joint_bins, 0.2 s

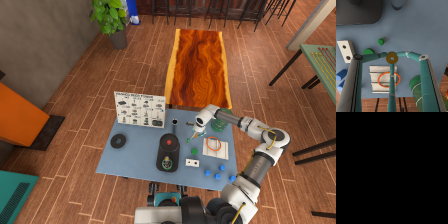R joints 105 50 -122 97 -86 66 -94, 525 -227 94, 1 1 -100, 75 -66 0, 33, tips 0 -22 199, 20 11 199, -20 12 200. Torso joints 304. Base. Camera 110 -10 1115, 53 0 -85, -2 -100 0

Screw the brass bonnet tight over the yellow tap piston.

137 125 134 145 130 140 93 26 128 128 128 128 128 128 128 128 128 128 128 128 128
